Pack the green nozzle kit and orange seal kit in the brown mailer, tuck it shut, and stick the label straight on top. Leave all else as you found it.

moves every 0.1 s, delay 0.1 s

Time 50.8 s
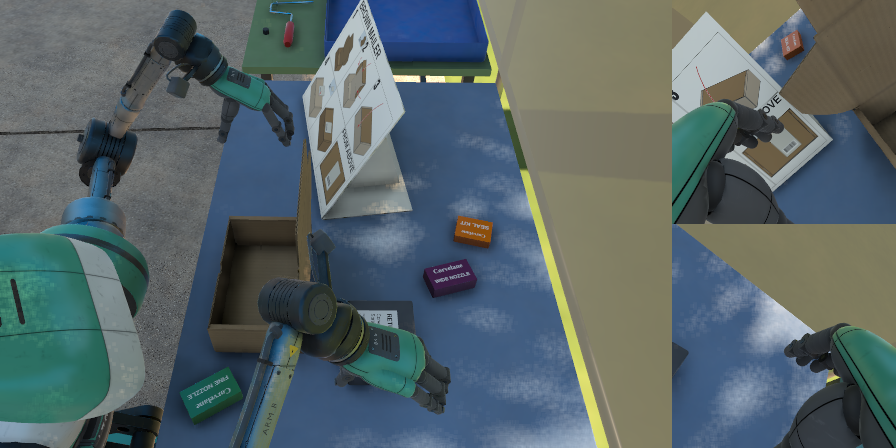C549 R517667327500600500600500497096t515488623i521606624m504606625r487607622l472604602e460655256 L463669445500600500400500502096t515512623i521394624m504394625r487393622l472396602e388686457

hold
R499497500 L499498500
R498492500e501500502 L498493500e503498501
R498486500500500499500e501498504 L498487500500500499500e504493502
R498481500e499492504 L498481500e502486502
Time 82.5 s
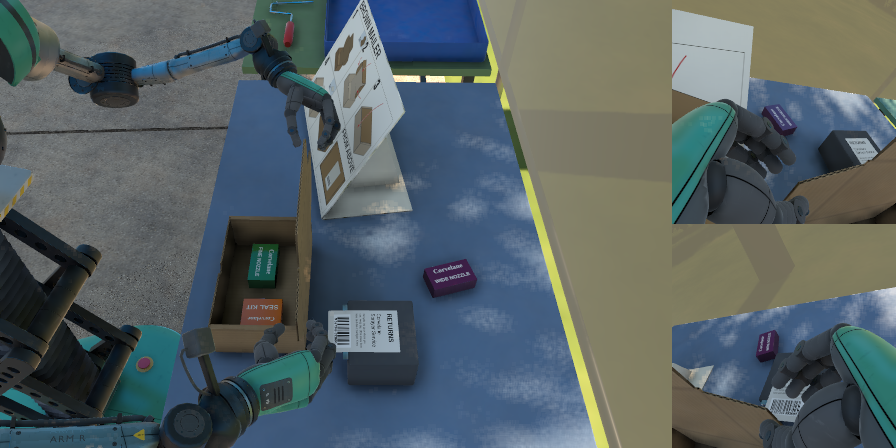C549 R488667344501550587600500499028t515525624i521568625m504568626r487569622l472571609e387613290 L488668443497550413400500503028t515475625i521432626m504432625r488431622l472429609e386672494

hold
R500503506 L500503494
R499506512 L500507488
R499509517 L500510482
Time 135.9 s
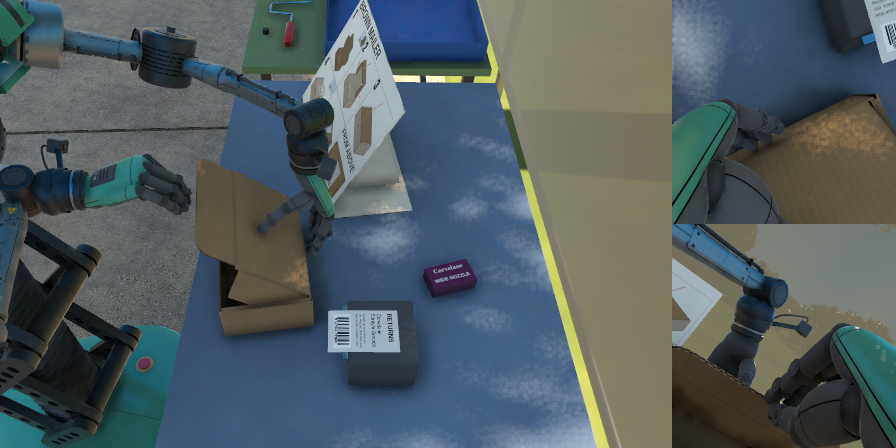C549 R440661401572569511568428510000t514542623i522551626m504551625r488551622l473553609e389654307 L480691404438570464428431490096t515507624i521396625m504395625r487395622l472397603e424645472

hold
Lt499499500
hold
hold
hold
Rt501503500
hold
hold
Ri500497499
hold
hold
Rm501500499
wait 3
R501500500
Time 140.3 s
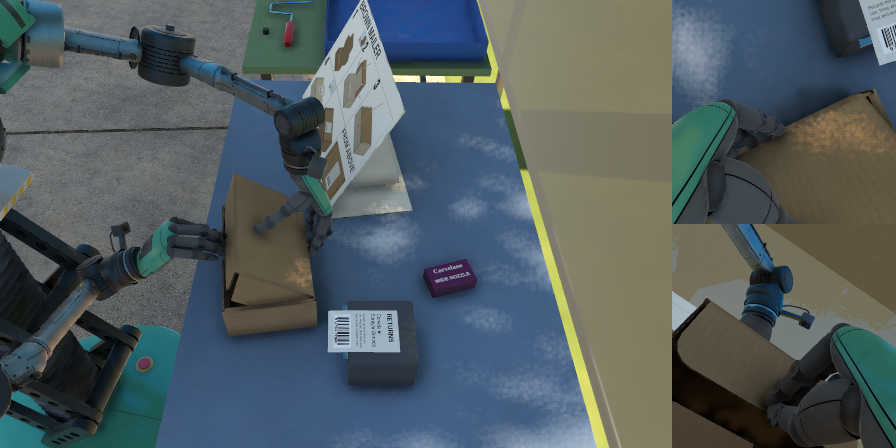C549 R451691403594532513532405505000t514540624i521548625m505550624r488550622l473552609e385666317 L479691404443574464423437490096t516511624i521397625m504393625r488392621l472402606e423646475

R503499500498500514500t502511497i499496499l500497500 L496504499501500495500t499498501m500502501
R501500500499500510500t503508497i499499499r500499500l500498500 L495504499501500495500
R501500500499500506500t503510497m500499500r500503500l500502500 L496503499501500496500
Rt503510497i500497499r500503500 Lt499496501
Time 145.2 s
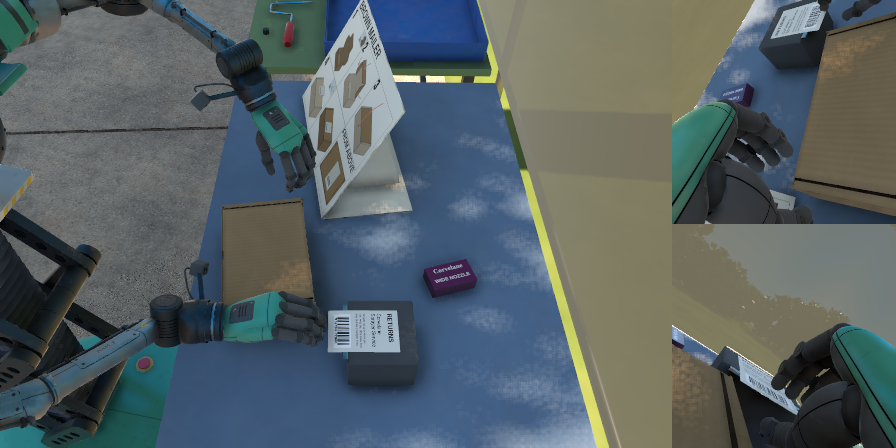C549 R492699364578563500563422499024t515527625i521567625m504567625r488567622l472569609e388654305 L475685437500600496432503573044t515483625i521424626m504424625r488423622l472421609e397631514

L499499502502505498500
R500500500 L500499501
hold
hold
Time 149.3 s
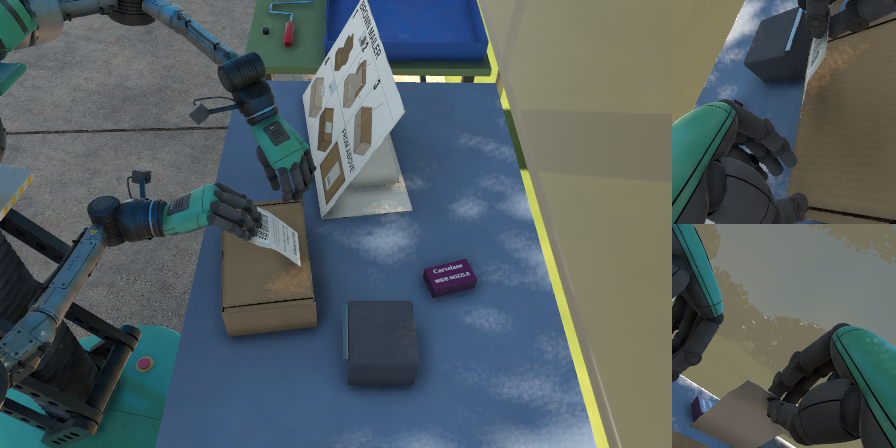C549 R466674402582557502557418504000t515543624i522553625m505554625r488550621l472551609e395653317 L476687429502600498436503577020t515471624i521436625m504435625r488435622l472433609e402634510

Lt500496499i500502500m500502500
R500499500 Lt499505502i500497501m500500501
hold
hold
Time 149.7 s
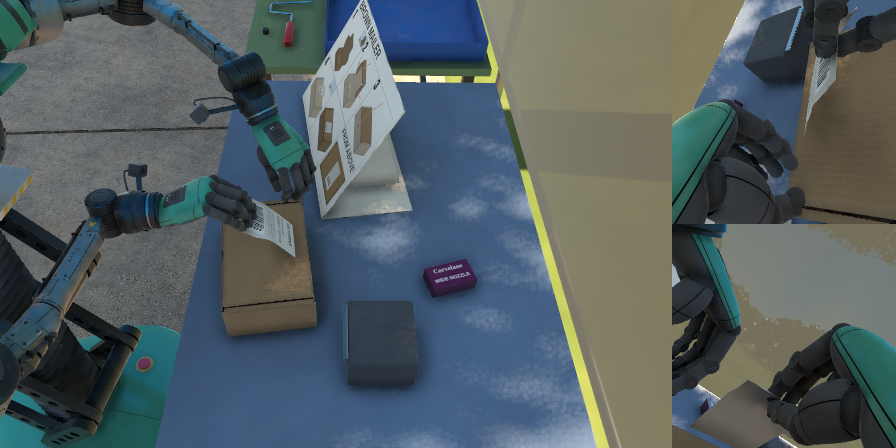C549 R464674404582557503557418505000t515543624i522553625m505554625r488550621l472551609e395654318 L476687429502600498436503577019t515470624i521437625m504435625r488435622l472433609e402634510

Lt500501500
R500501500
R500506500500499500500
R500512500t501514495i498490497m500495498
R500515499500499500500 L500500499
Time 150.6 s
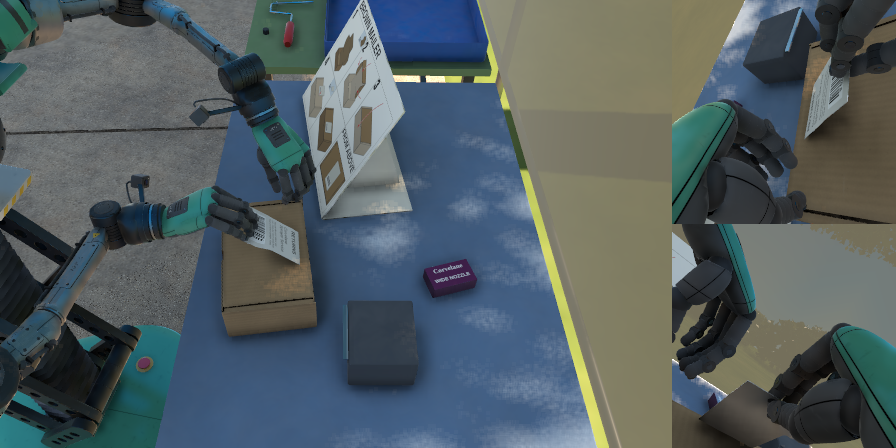C549 R464682404583556504556417505000t515543624i520553626m504554625r488550621l472551609e393657319 L476687427502600498436503577020t515471624i521436625m504435625r488435622l472433609e403636508

R491514498501500497500 L502503478
R490515498500500497500 L502503478
R491514499500500497500 L501504478
R492513499500500498500 L500506479
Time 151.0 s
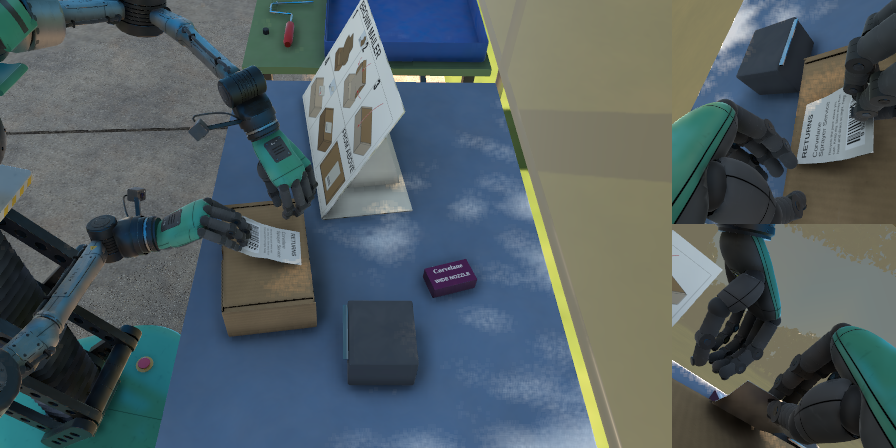C549 R460688403585552505552415505000t515543624i520553626m504554625r488550621l472551609e391660319 L477689418502600498436502577020t515471624i521436625m504435625r488435622l472433609e408639503

R494511499500500498500 L500507479e510504488
R495510499500500497500 L500509479
R496509500 L501509480
R497506500501500498500 L500513484
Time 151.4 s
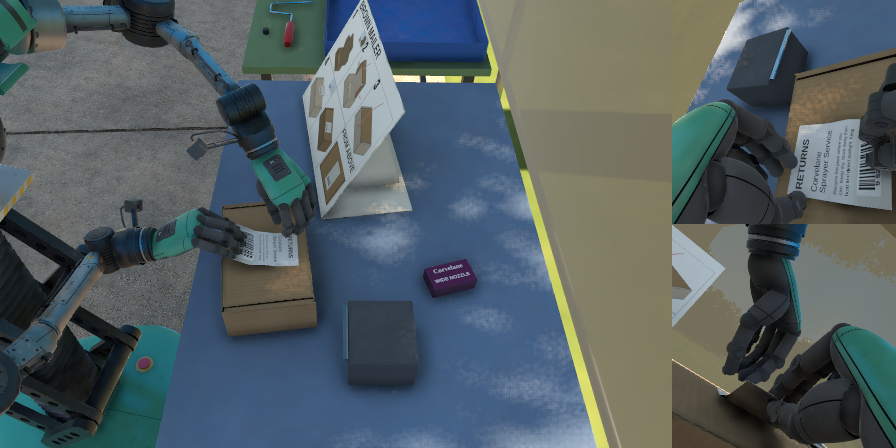C549 R458692403587549505549413505000t515543624i520553626m504554625r488550621l472551609e390663320 L477692410502600498436502577020t515471624i521436625m504435625r488435622l472433609e412641498

R498503500 L500514488
L500514494
L500512498
hold
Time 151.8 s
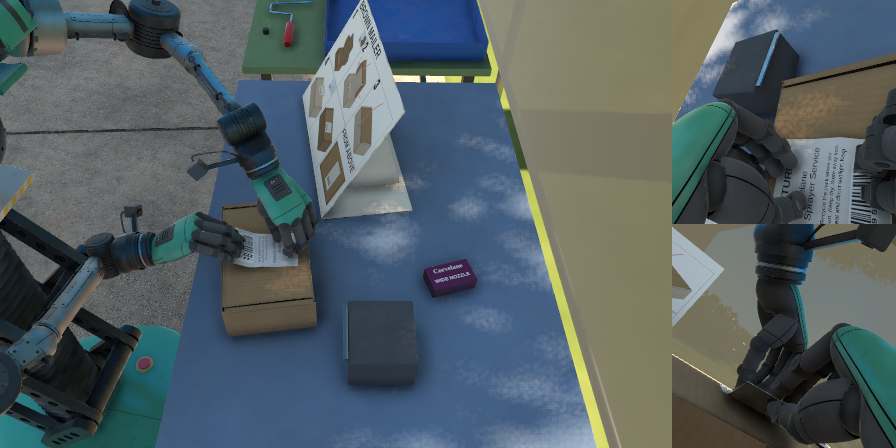C549 R457693403588548505548412504000t515542624i520553626m504554625r488550621l472551609e389663320 L477697406502600498436503577020t515471624i521436625m504436625r488435622l472433609e413644495

L499507501
hold
hold
Rt501508497i500495498m500498499
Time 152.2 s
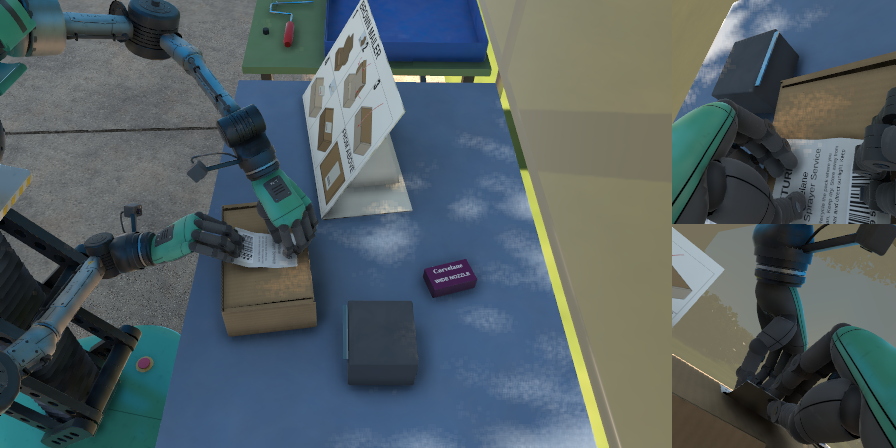C549 R457693403588548505548412504000t515542624i520553626m504554625r488550621l472551609e389663320 L477697406502600498436503577020t514471624i521436625m504436625r488435622l472433609e413644495

Rt499500500i500499500m500499500
Rt500499500i500501500m500501500r500501500l500501500 Lt501499501
Rt500498500i500502500m500502500r500502500l500502500
Rt500498500i500503500m500503500r500503500l500503500
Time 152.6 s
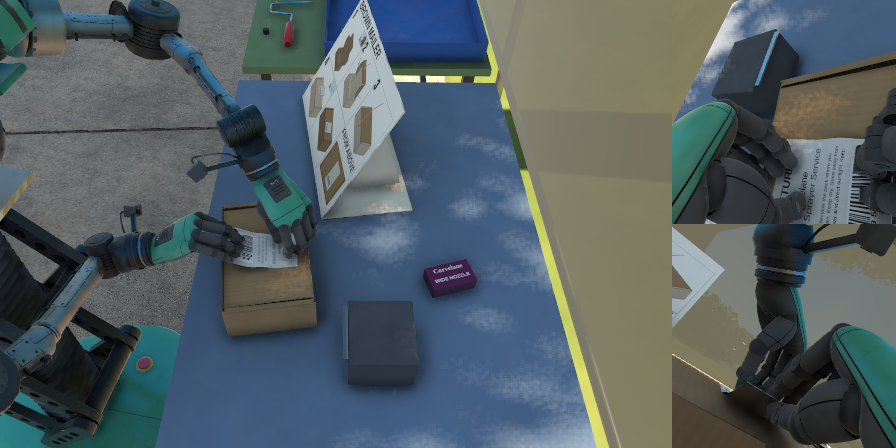C549 R457693403588548505548412504000t515541625i520554626m504554625r488550621l472551609e389663320 L477697406502600498436503577020t514471624i521436625m504436625r488435622l472433609e413644495

Rt500497500i500503500m500504500r500504500l500504500
Rt500491500i500507500m500507500r500508500l500510500 Lt502500500
Rt500490499m500505500r500509501
Rt500491499l499508500
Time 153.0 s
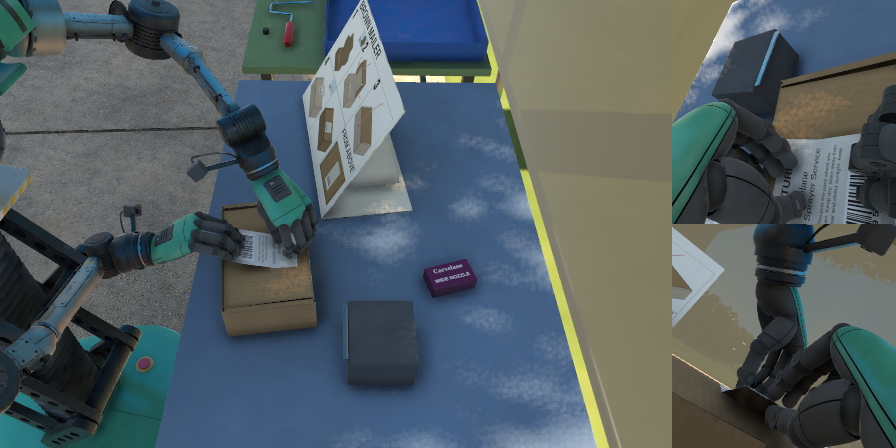C549 R457693403588548505548412504009t515535625i520559626m504560625r488557620l473559609e389663320 L477697406502600498436502577019t515470625i521436625m504435625r488435622l472433609e413644495

Rt500494499l500504500
hold
R498500500t500499500r500501500
R497500500t499501500
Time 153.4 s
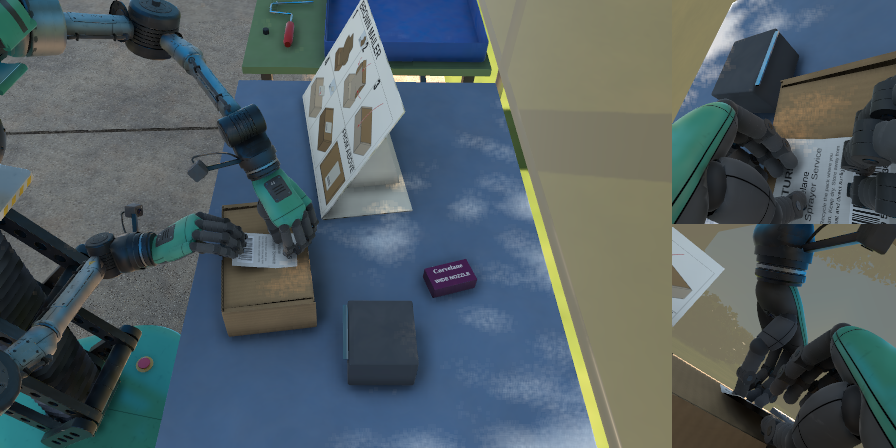C549 R457693403588548505548412504019t515528624i520562626m504562625r488562621l473564609e389663320 L477697406502600498436502577020t515471624i521436625m504436625r488435622l472433609e413644495

R496500500
R496499500t499502500
R495499499t499502500
R494499499t500503500
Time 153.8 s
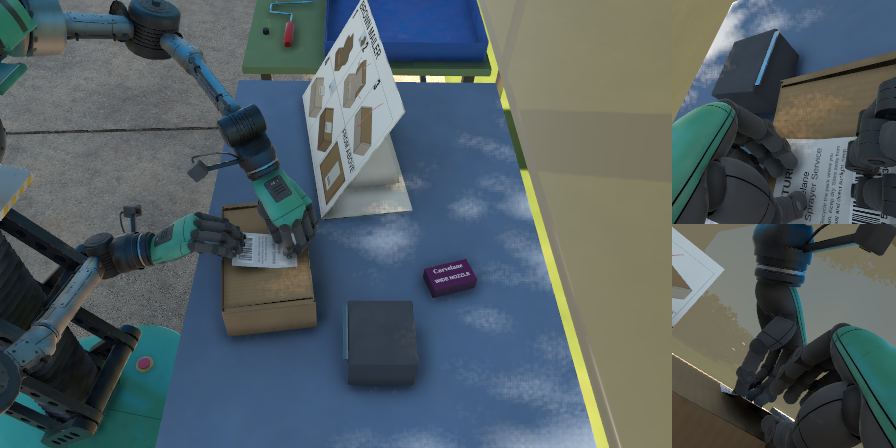C549 R457693403588548505548412504017t515529624i520562626m504562625r488562621l473564609e389663320 L477697406502600498436502577020t515471624i521436625m504436625r488435622l472433609e413643495

R492500499e501498498
R491500499
R491499498 Lt500499500
R489499498 Lt500499500
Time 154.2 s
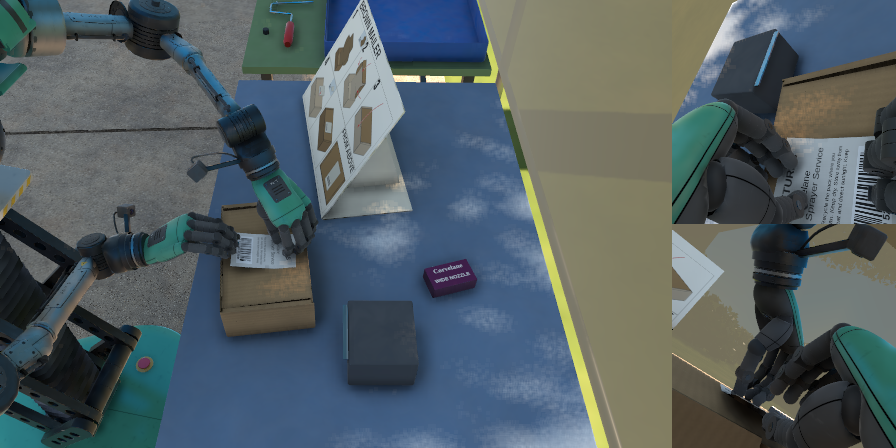C549 R453693403588548505548412504015t515532624i520562626m504562625r488562621l473564609e389663319 L477697406502600498436502577020t516471624i521436625m504436625r488435622l472433609e413644495

R486500497
R488500498 Lt499499500
R494500499
hold
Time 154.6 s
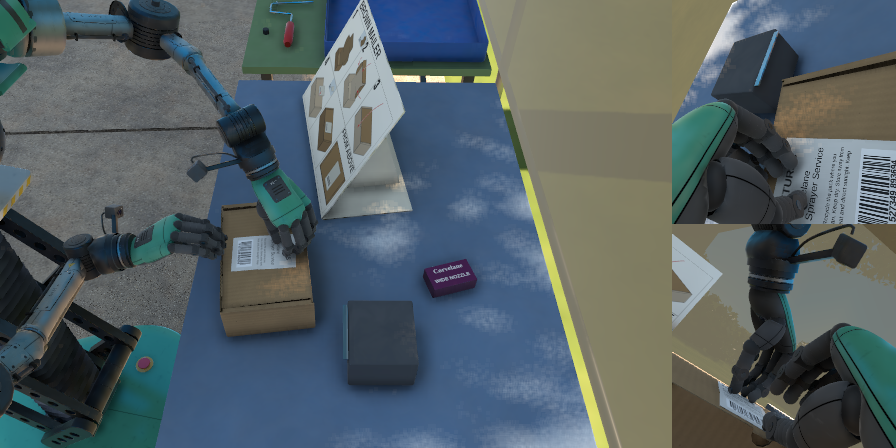C549 R448693402588548505548412504015t515532624i520562626m504562625r488562621l473564609e387664318 L477697406502600498436502577019t516471624i521436625m504436625r488435622l472433609e413644495

hold
hold
Lt499500500
hold
R502501500
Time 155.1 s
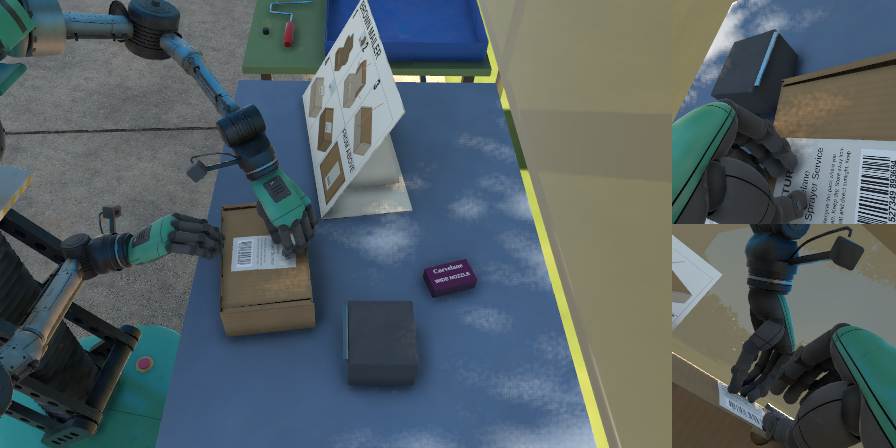C549 R448693402588548505548412504015t515532624i520562626m504562625r488562621l473564609e387664318 L477697406502600498436502577020t516471624i521436625m504436625r488435622l472433609e413644495

R503501500
hold
hold
Lt498499500
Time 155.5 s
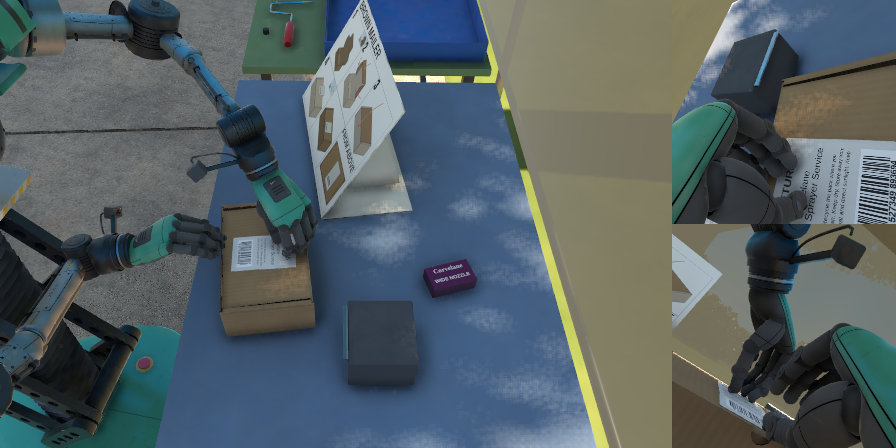C549 R448693402588548505548412504015t515532624i520562626m504562625r488562621l473564609e387664318 L477697405502600498436502577020t515471624i521436625m504436625r488435622l472433609e413644495

hold
R495500498t500494500i501506499m500506500r500506500l500506500 L501503501
R486499494t500489500i501511499m500512500r500510500l500510500 L501497501
R482496483t500488500i500512499m500512500r500510500l500510500e494495482 L491492499t498500500
R487490466i500508500r500508500l500507500e492486468 L473489496t499500500
R493486454r500504500l500504500e488479458 L466495495t501501500
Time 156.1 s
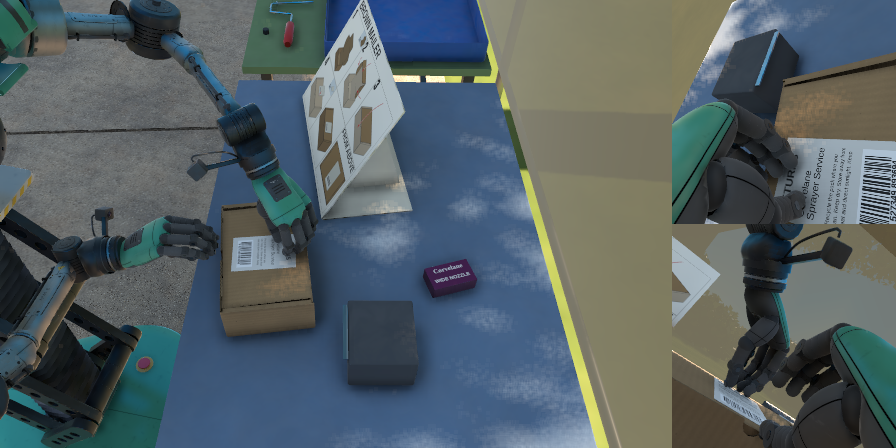C549 R443691395587548505548412504038t515520624i521574625m504574625r488573621l473575609e385662311 L473694405502600498436502577019t514470624i521436625m504435625r488435622l472433609e412643497

R495485450e483476455 L477504497
R497487457e483478462 L491510499
R499491467e485483472 L499512500
R500495481e490490484 L501510501
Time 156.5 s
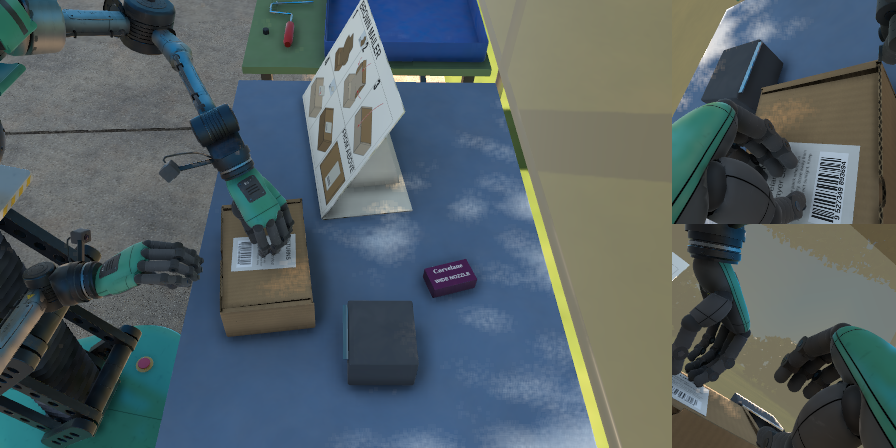C549 R441686379587548505548412504040t515519624i521575625m504575625r488575621l473577609e379653295 L466696404502600498436503577020t515471624i521436625m504435625r488435622l472433609e410644499

R499498492 L500507501
hold
R501501500 Lt500499500
L501503500
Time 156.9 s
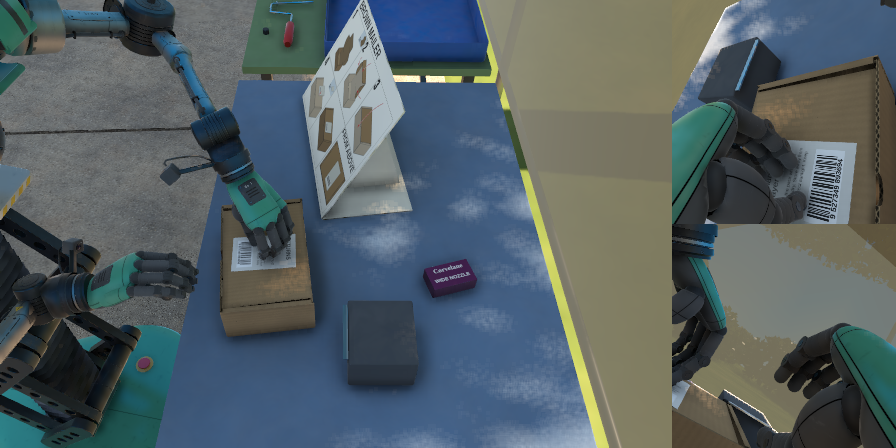C549 R441685376588548505548412504040t515519624i521575625m504575625r488575621l473577609e377652294 L466697404502600498436503577020t515471624i521436625m504435625r488435622l472433609e410644498

L501496500
L491491499
L475489497
L469495496
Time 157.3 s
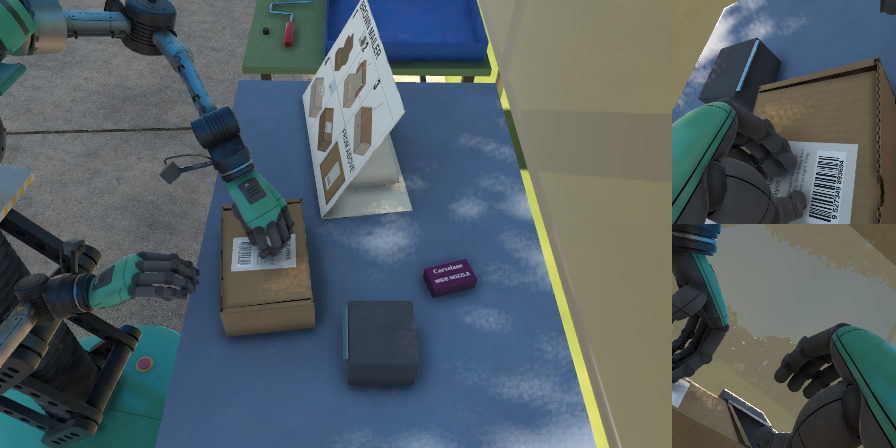C549 R442686376587548505548412504040t515519624i521575625m504575625r488575621l473577609e377652294 L462695404502600498436502577019t515470624i521436625m504435625r488435622l472433609e409643500

L479504498
L492510499
L499512500
L501510500
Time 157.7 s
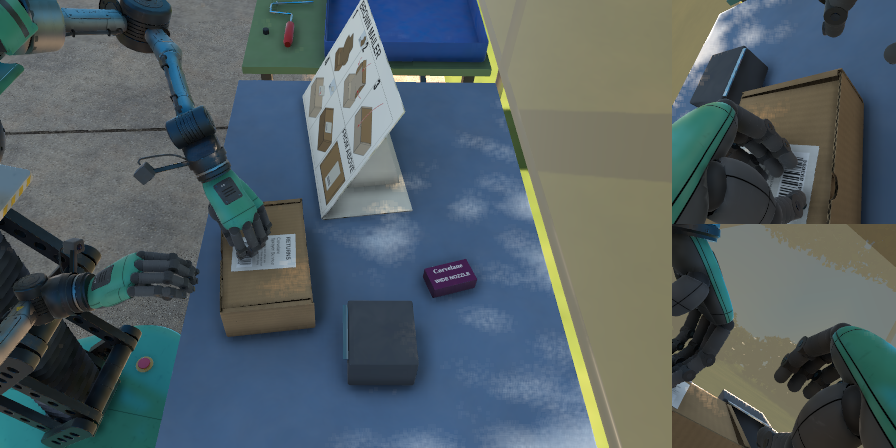C549 R441685376588548505548412504040t515519624i521575625m504575625r488575621l473577609e377652294 L457697403502600498436503577019t515470624i521436625m504435625r488435622l472433609e407644501

L500506500
hold
L500506500
L500502500
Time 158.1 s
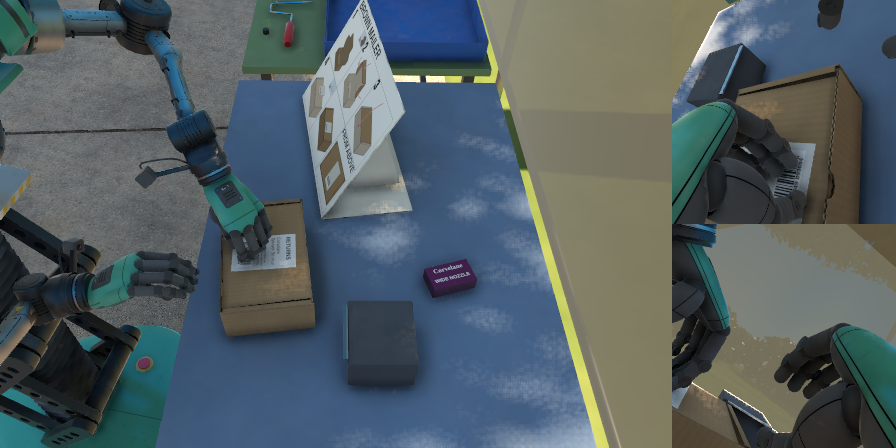C549 R441685376588548505548412504040t515519624i521575625m504575625r488575621l473577609e377652294 L457697403502600498436503577019t515470624i521436625m504436625r488435622l472433609e407644501

L500495500t500500501
L510489501t500501501
L528484504
L541488506e513493490
